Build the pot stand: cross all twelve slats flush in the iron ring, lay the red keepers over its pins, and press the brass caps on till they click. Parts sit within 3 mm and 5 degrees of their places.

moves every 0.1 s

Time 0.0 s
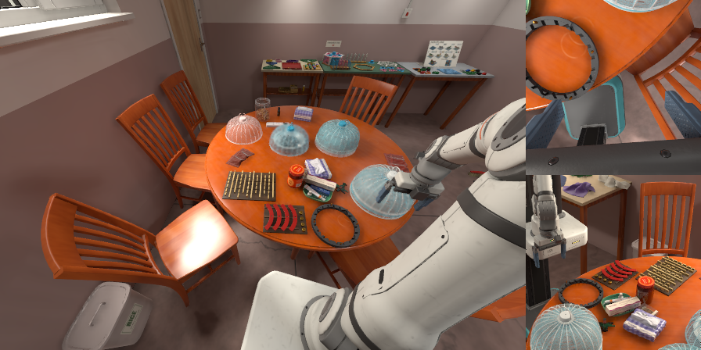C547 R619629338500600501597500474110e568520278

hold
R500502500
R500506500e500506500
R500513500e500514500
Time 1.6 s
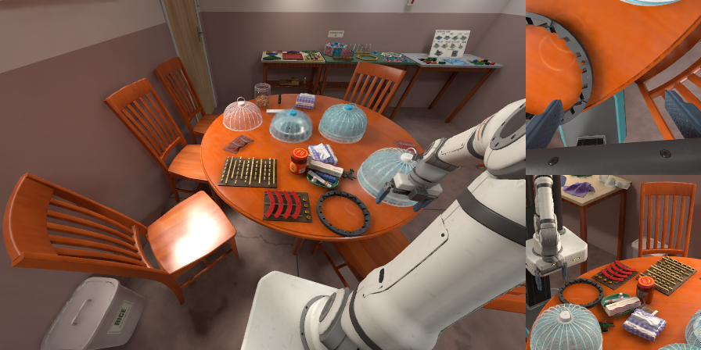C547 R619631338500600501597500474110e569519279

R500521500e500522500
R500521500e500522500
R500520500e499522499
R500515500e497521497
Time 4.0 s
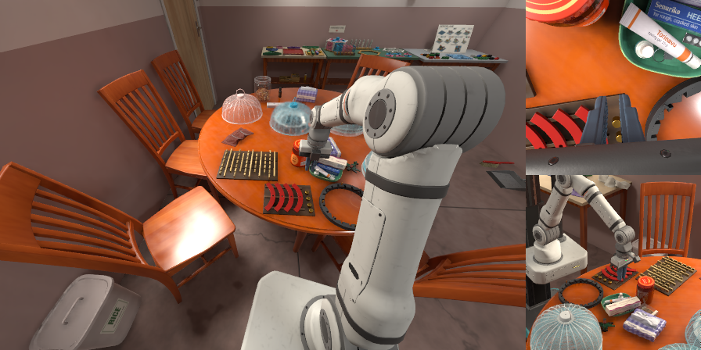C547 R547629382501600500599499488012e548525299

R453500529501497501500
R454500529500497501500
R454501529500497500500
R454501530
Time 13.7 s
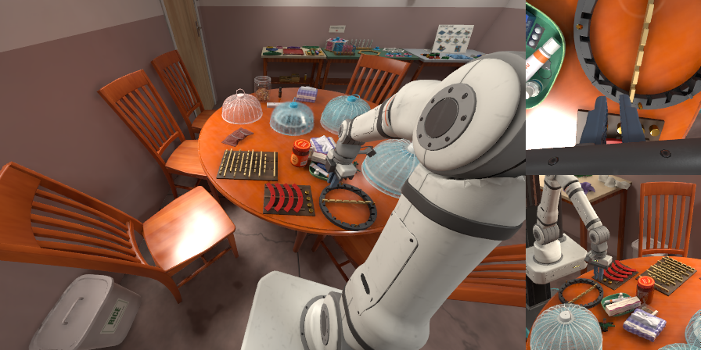C547 R567629360500600501519501402013e553519284

R452499524500481501500
R452500524500481501500
R451501524500481501500
R451501524500481500500
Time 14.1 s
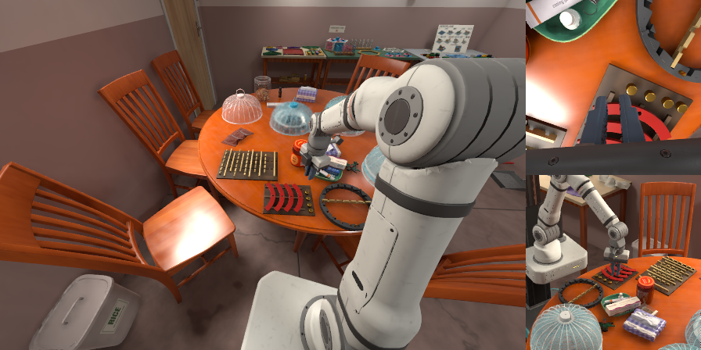C547 R545629371500600500548500412013e548522291

R452500524500481500500
R452500523500481501500
R452500523500481501500
R452500524500481501500
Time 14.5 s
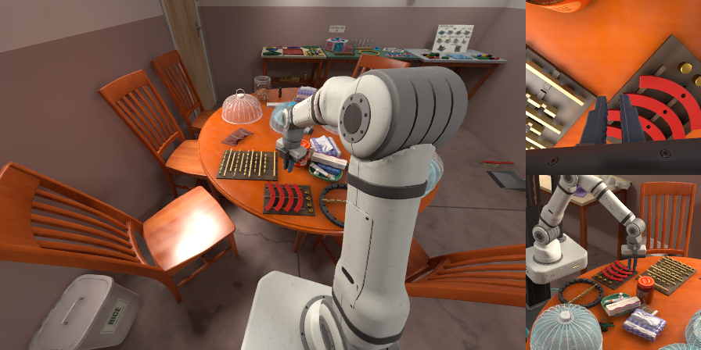C547 R524629381500600500570500429013e540526299

R452500524500481501500
R452500524501481501500
R451500524501481500500
R451500524500481500500
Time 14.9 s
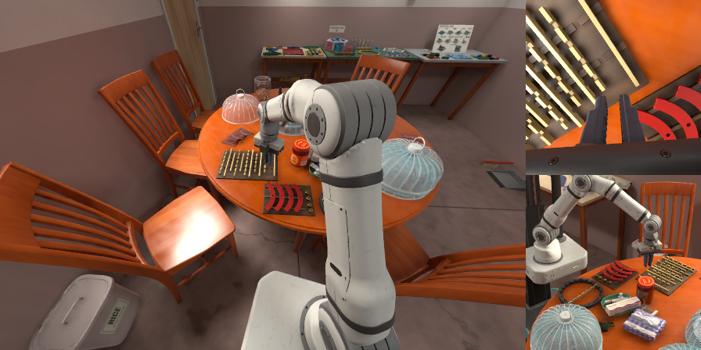C547 R504629390500600500587500450013e531532308

R452500524500481501500
R452500524500481501500
R452500523500481501500
R452501523500481500500
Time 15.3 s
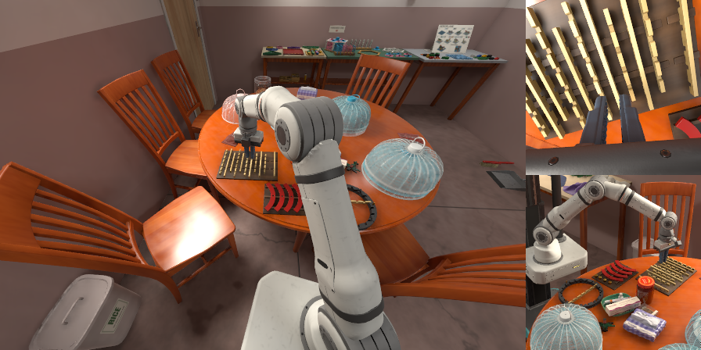C547 R484629400500600499597500476013e521542318

R456503522501483500500
R461505519501485501500
R474508513500490501500
R487509507500494500500
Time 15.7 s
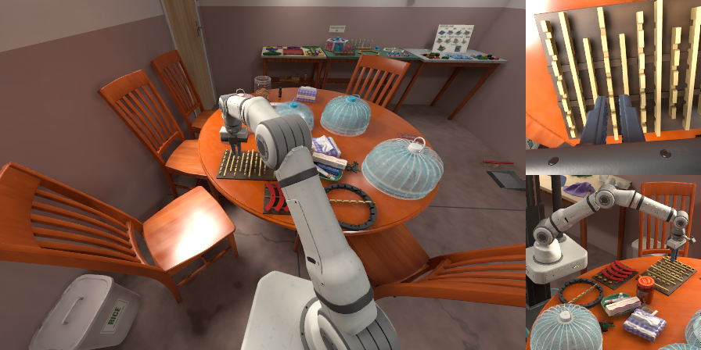C547 R470631407500600500600500494013e512554325

R495506503
hold
hold
hold
hold
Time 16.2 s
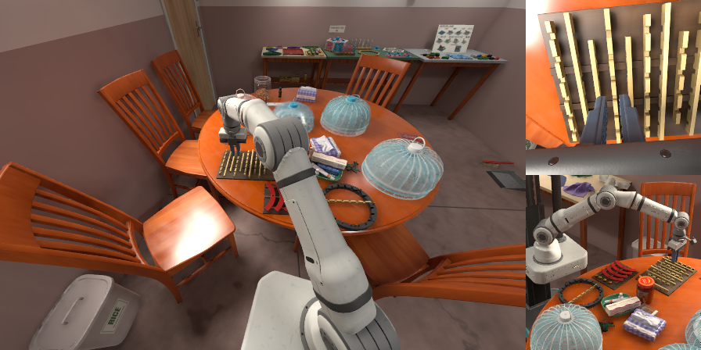C547 R469633407500600500600500496013e511556326

R501505500
R501511500
R500516500
R500517499
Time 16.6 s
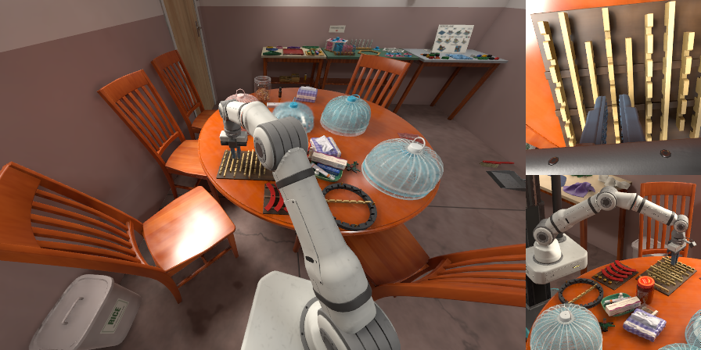C547 R470637407500600500600500496013e511557327

R500518499
R500517500
R500513500
R500507500
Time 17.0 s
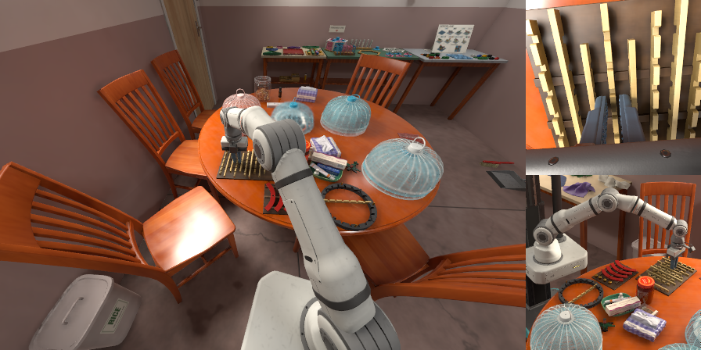C547 R470643407500600500600500496013e510558328

R500502500
R500501500
R500500500500500500487
hold
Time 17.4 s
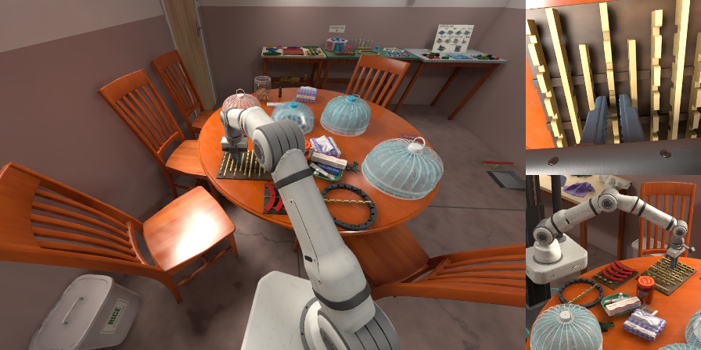C547 R470644407500600500600500496012e510559328

hold
hold
hold
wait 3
R500491500
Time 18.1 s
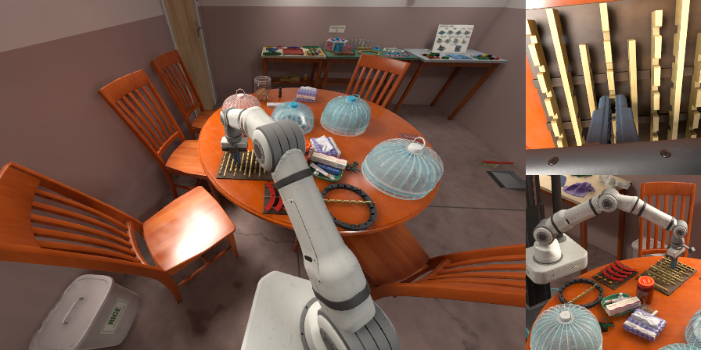C547 R470644407500600500600500496005e510559328

R503482498500501501500
R515475490500506501500
R529476480500512501500
R539483473500516502500
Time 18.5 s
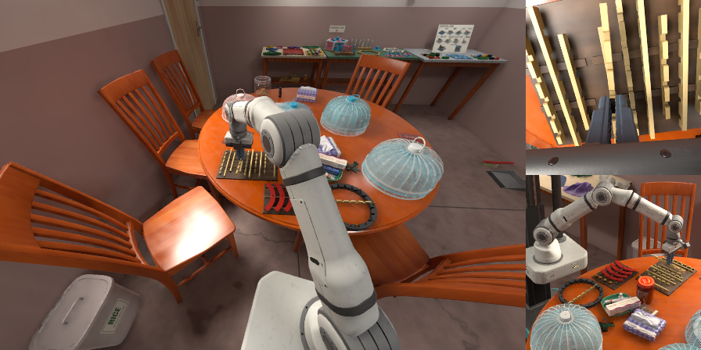C547 R477635402498600501599502484005e515550323

R543492470500518502500
R545498470500519502500
R546499469501519502500
R546499469501519502500
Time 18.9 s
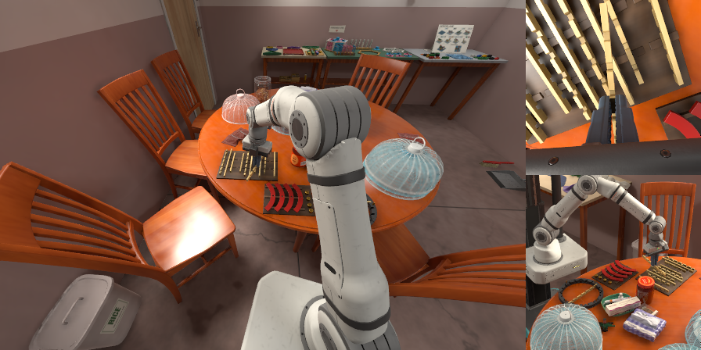C547 R496634390494600503591506459005e526536311

R546499470501519502500
R546499471501519501500
R547499471501519501500
R547499472501519501500
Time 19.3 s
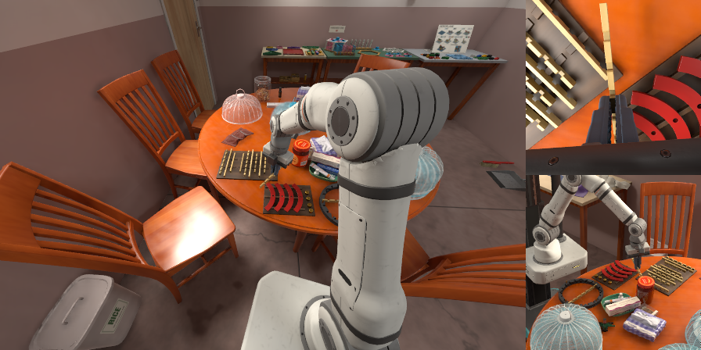C547 R516633378493600506576509436005e536526299

R547500473501519502500
R548500474501519502500
R548500474502519501500
R549499475502519500500
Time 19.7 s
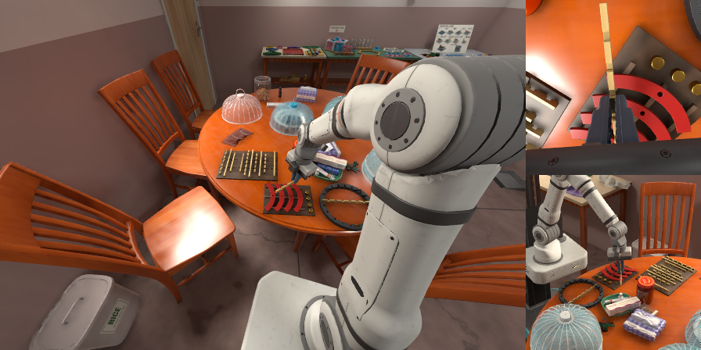C547 R536634367492599511555513418005e545521288

R549499475502519500500
R550500476501519501500
R550500477502519501500
R550500478502519500500
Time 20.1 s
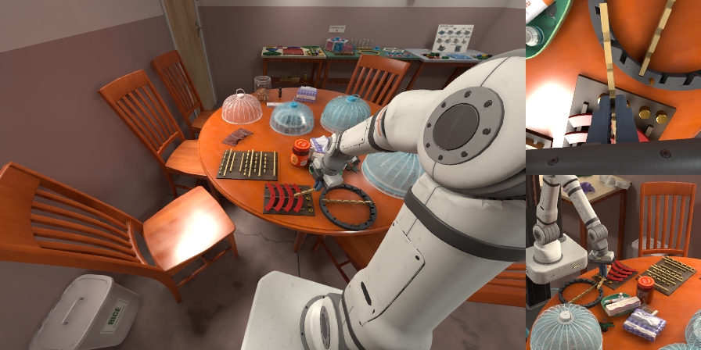C547 R557634357494599515531516406005e550517278

R550499477502519500500
R551500478502519500500
R550501478502519499500
R544507481501516499500
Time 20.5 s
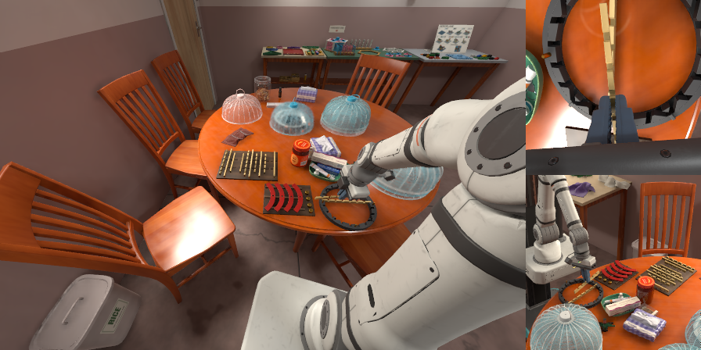C547 R577634348498598519504519402005e554516271

R535513485501513499500
R520517491
R507515497500503500500
R501509500
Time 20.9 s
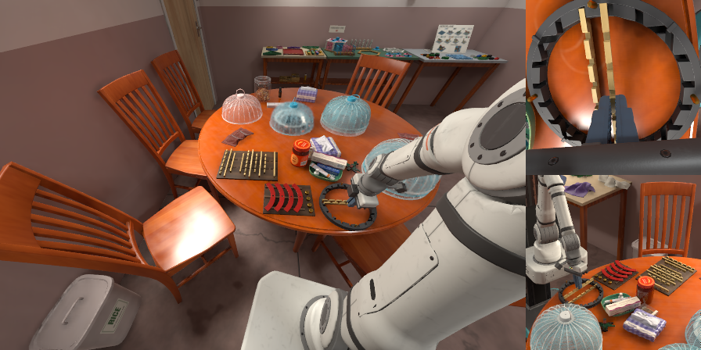C547 R584640345500598520495520402005e557517273

hold
R500500500
hold
hold
R500502500
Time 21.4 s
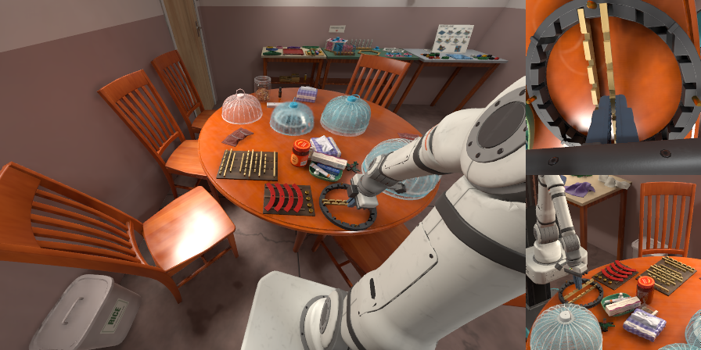C547 R584640345500598520495520402005e557517274

R500504500
R500504499
R500502498
R500501497501500500500
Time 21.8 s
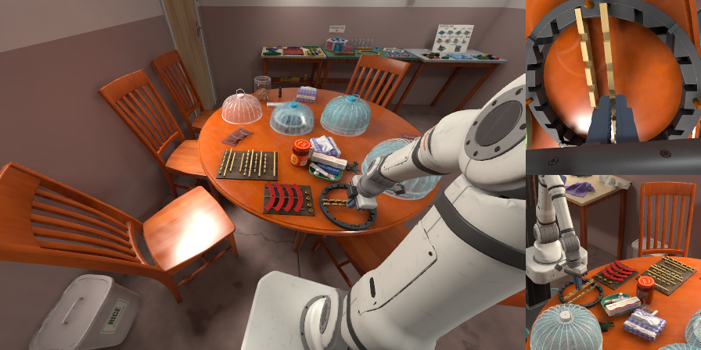C547 R584642345500598520495520402005e558517275

R500502498500500500500
R500503499495500500500
R500504501490500500500
R500505501488500500500
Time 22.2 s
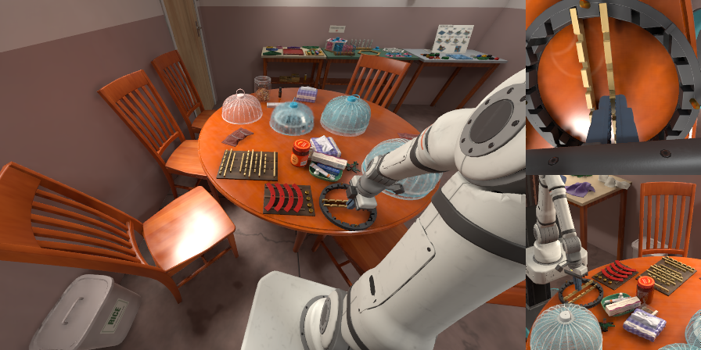C547 R584643345500599514495514401005e558518278

R500505501489500500500
R500504501492500501500
R500504500495500501500
R500502500
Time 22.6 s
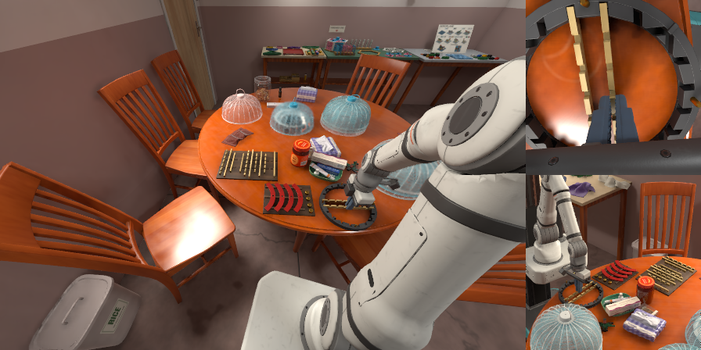C547 R584645345499600501495501400005e560520284

hold
hold
R500499500500500500510
R500499500500500500508
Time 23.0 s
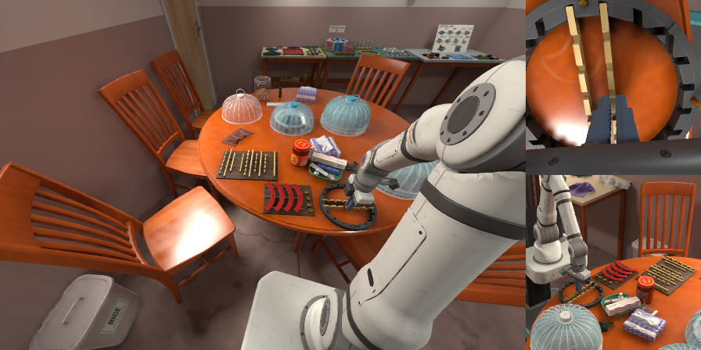C547 R584645345499600501495501400010e560520284

R500499500
R500498500
R500491500
R498482501500499500500
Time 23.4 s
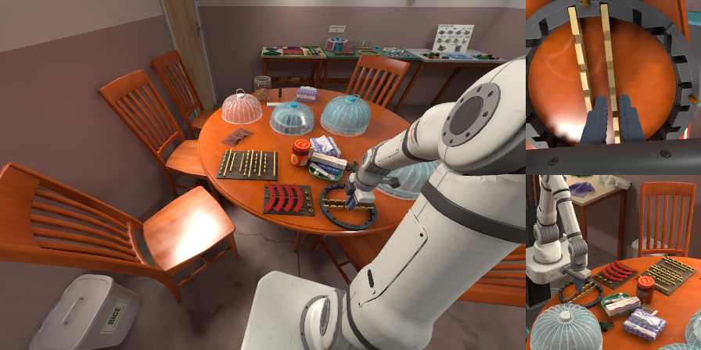C547 R584643345499600501495501400013e560520283

R490472506500495500500
R480468513500491500500
R469475519499486500500
R461487524499483500500
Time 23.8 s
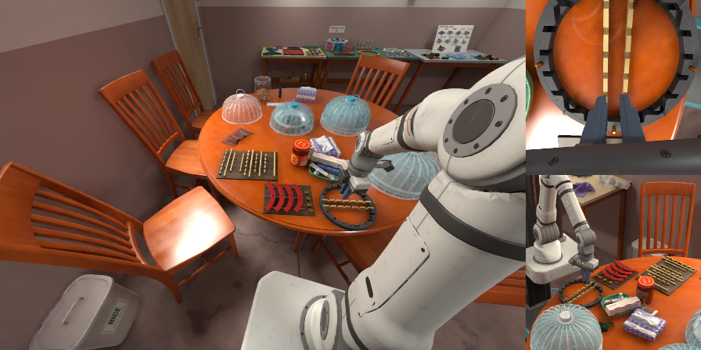C547 R575632351500600500511500401013e555518278

R457496526500482500500
R457499526500481500500
R457500526500481501500
R457500527500481501500
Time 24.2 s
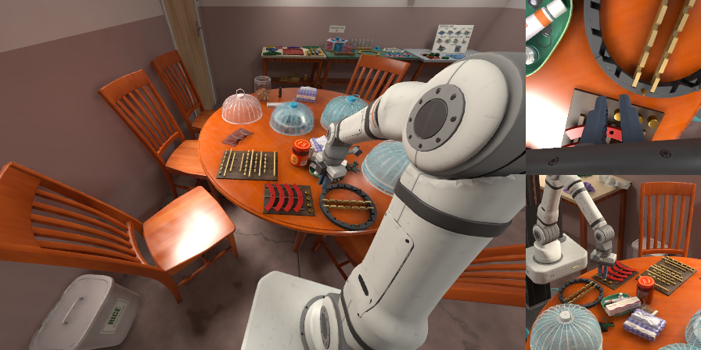C547 R557631361500600500537500407013e551519284

R457500527501481501500
R457500526501481500500
R457500526500481500500
R457500526500481501500
